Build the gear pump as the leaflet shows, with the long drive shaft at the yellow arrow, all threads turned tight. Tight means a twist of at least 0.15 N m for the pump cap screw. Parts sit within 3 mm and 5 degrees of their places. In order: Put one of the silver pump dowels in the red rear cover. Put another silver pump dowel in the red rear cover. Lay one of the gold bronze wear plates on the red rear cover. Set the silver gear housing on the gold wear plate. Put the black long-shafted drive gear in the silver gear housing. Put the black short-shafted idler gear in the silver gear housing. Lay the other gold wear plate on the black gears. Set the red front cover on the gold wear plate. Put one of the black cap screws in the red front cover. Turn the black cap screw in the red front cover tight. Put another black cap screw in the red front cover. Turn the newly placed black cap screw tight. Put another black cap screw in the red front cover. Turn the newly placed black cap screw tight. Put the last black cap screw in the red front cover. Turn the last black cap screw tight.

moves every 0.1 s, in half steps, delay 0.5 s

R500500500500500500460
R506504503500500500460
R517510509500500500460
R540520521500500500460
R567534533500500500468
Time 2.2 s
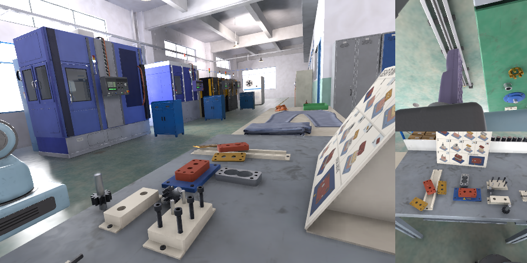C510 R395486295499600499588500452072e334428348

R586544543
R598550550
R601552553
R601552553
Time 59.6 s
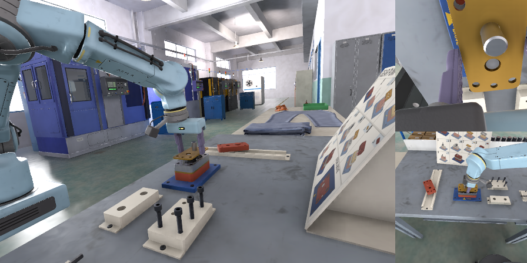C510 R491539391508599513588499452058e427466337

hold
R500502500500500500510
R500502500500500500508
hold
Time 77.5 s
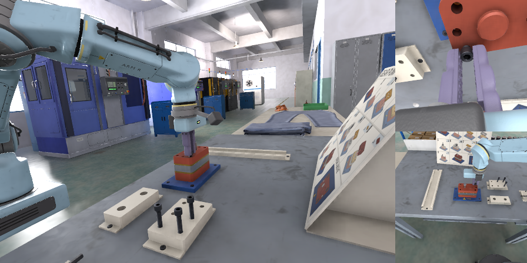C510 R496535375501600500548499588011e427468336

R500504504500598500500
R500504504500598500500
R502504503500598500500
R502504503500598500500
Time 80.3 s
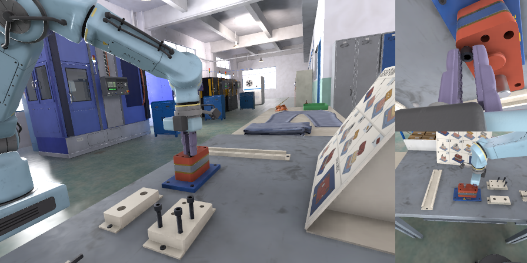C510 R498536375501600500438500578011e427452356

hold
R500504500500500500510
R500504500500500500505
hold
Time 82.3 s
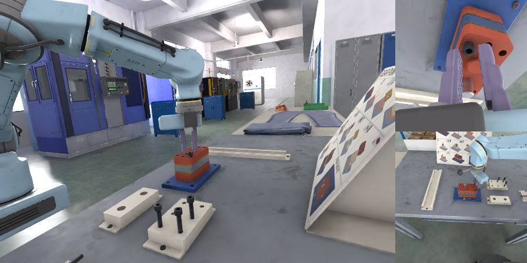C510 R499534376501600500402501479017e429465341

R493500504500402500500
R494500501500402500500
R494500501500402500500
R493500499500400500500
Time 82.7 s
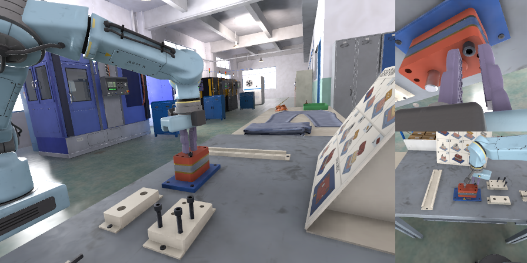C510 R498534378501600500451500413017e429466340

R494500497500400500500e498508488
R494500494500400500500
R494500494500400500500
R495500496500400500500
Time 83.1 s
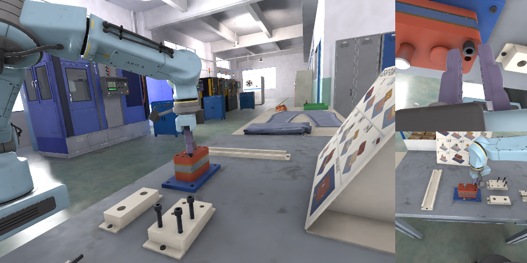C510 R496534378500600500523500403017e428467339

R497500495500402500500
R499500494502404499500
R499500494502404499500
R501504493500404500500
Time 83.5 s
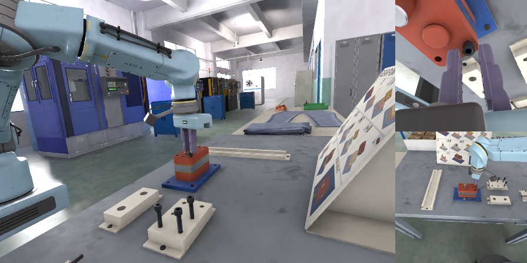C510 R495534377500600499583500445017e427468337

R502506492500406500500
R503508494500414500500
R502506496500428500500e503514494
R504504500500456500500
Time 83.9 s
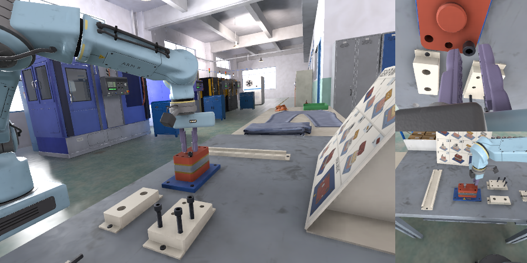C510 R495534376501600500600499506017e427468335

R504502500500482500500
hold
R501500502
hold
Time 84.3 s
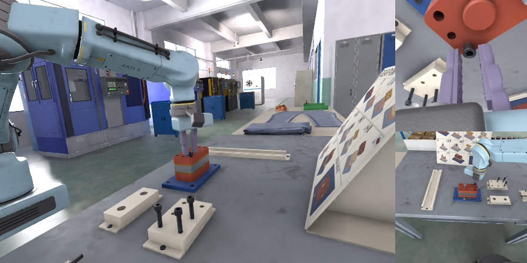C510 R495535375500600499576500564017e427470334

hold
R500500500500500500483
hold
hold
hold
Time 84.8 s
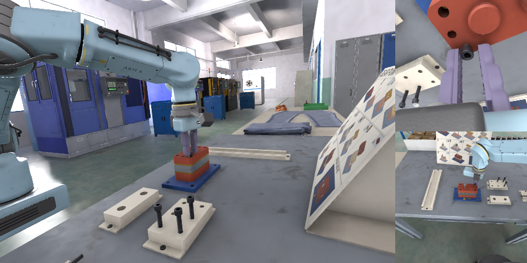C510 R496535375500600499571500570017e428471334

R500500500500502500500
R498500501500520500500
R498500501500544500500
R499500503500568500500
R498500504500586500500
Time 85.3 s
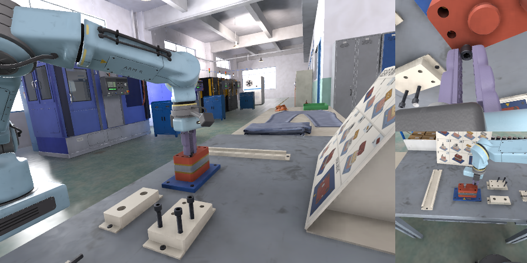C510 R496535375500600499571500570011e428471334

R500500504500594500500
R500500504500596500500
R500500504499598498500
R502500503500598500500e502500503
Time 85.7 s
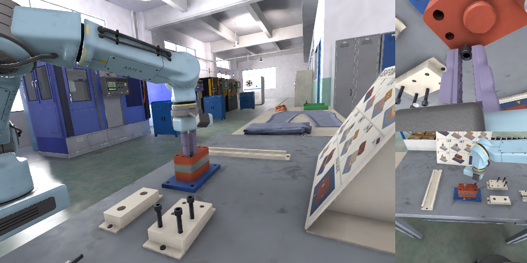C510 R496535375500600500589500545011e428470335

R503500505500598500500
R505500504500596500500
R504500502500596500500
R505500502500596500500
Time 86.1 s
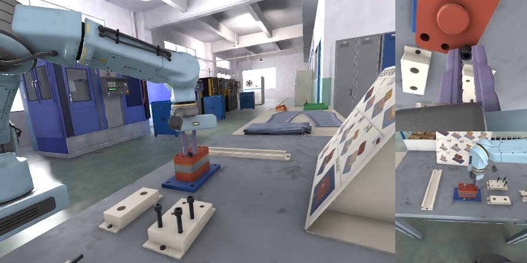C510 R496535376500600500599500484010e428469336

R505500502500598500500e505500504
R505500502498598501500
R506500499500600500500
R506502499500600500500
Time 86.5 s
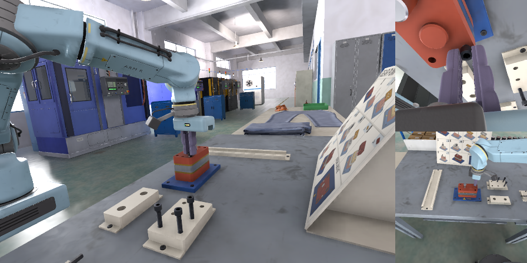C510 R496535377501600500563500422010e428469337

R505500497500600500500
R505500497500602500500
R504500495500602500500
R504502495500602500500
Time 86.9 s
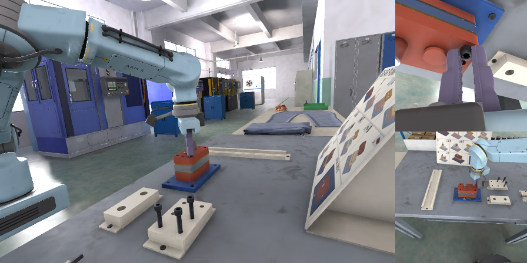C510 R497535377500600500493500400011e429468338

R502500495500600500500
R502500495500602500500
R500500496500602500500
R499500494500602500500
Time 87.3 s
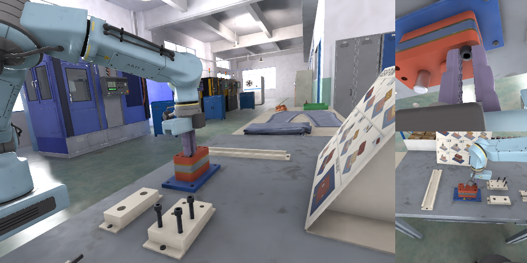C510 R498535377501600500426501433011e429467340

R499500494500600500500
R497500495500600500500
R497500495500600500500
R496500498500584500500
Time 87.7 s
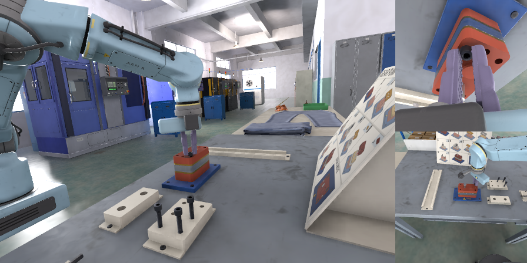C510 R498535376501600500400501503011e428464341

R496500498500564500500
R497500499500536500500
hold
hold
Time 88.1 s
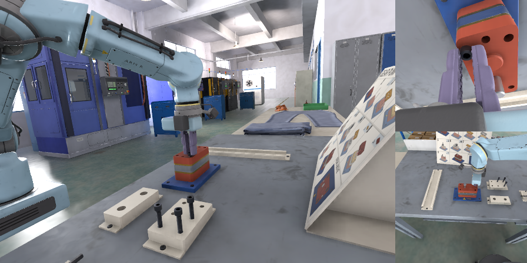C510 R498535375501600500437501578011e427462343

R500500500500500500510
R500500500500500500506
hold
hold
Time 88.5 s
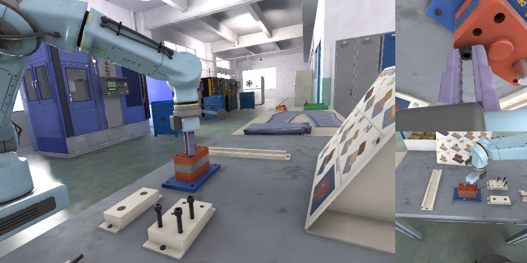C510 R497535375501600500463501593011e427461344

R500500500500496500500
R502498499500474500500
R505498497500446500500
R506496499500424500500e506516490
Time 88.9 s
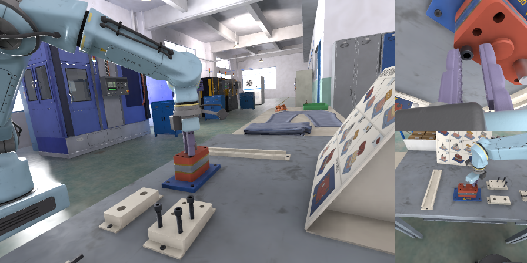C510 R497535375501600500464501593017e427461344

R506494503500408500500
R503494505500402500500
R502496508498400501500
R501498506498400501500
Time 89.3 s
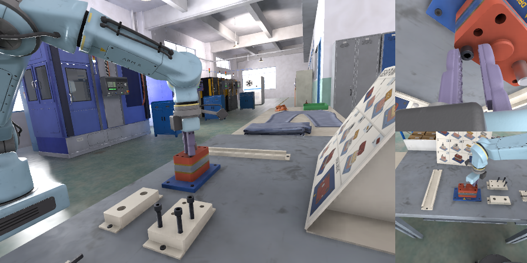C510 R498535374501600500451501587017e427461343

R502500508500400500500
R499500507500402500500
R497500506500400500500
R497500506500400500500
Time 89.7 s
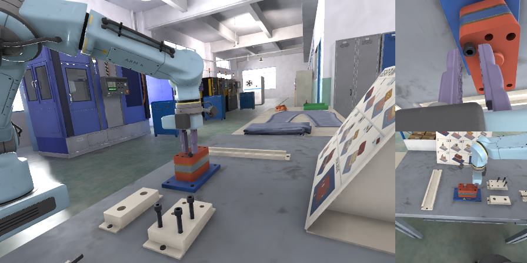C510 R499534375501600500407501536017e428464342

R496500505500402500500
R494500506498400501500
R493500504498402501500
R494500501500402500500
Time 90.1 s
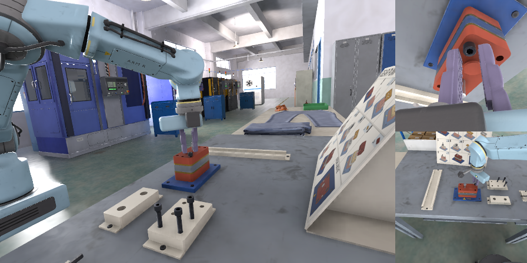C510 R499534377501600500408501462017e429465341

R493500499500400500500e498510485
R493500499500402500500
R495502498500402500500
R494500497500402500500
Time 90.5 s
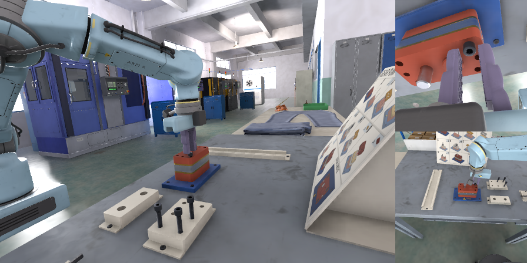C510 R498534378501600499458500409017e429466340

R494500497500400500500
R495500496500400500500
R496500493500402500500
R498500492500400500500
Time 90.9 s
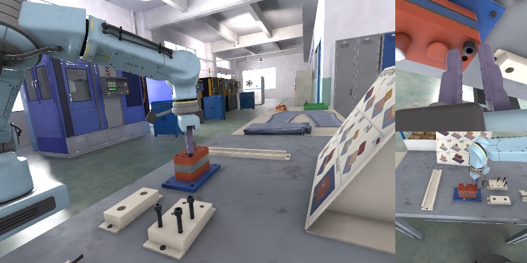C510 R496534378501600500531499405017e428468337

R499500494500402500500
R501500493500404500500
R501502493500406500500
R503504494500406500500e501514490
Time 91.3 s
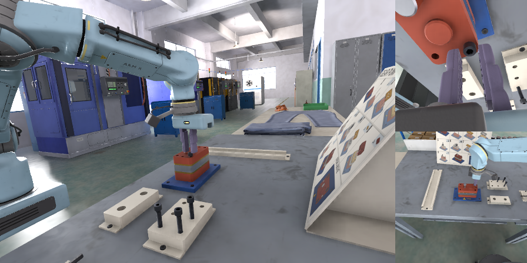C510 R495534377501600499592499460017e427468336

R504506495500412500500
R504508495500424500500
R502506499500448500500
R503504501501476502500
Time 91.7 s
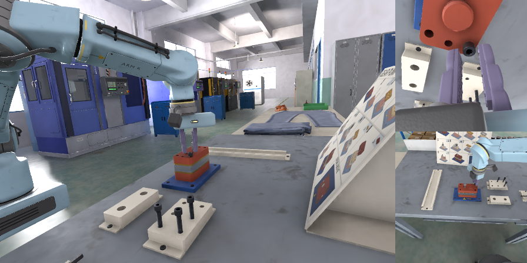C510 R495534375501600499597499523017e427469335

R504500502
R501500502
hold
hold
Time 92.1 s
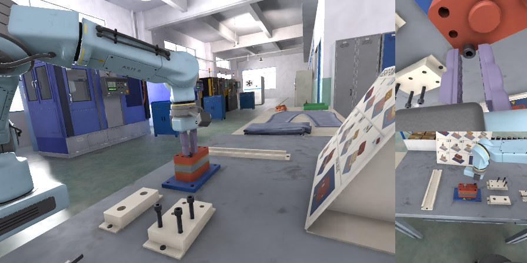C510 R496535374501600499567500575017e427471334

R501500502500500500483
hold
hold
hold
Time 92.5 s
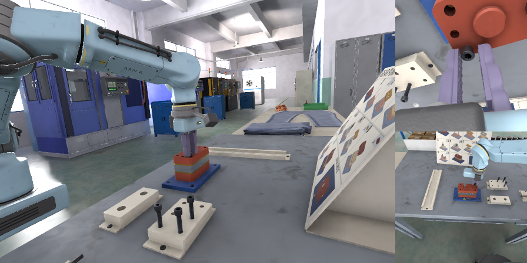C510 R496536374500600500562500578017e428471334

R500500500500506500500
R500500500500528500500
R498498501500552500500
R499498503499574498500
R499498503499588498500
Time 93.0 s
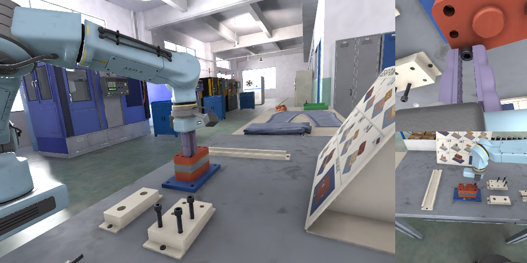C510 R496536375500600500562500578011e428471334

R499498503500594500500
R500498504500596500500
R500498504500596500500e501500502
R502500503500596500500
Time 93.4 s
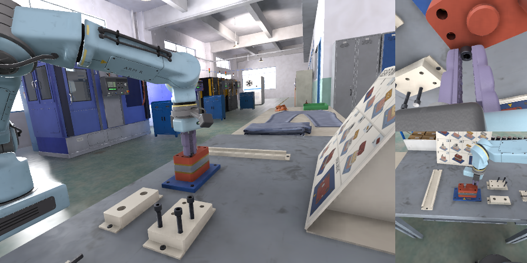C510 R496536375500600500586500551011e428470335

R502500503500598500500
R502500503498600501500
R504500502498600501500
R504500502500598500500
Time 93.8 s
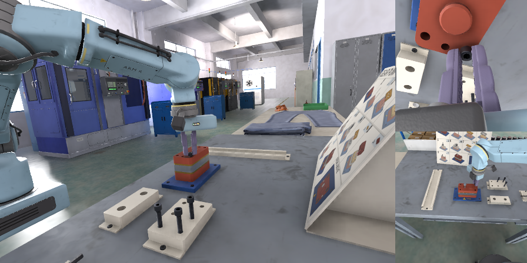C510 R496536376500600500600500491011e428470335

R504500500500598500500e502500503
R504500500500600500500
R504500500500600500500
R503500498498600501500
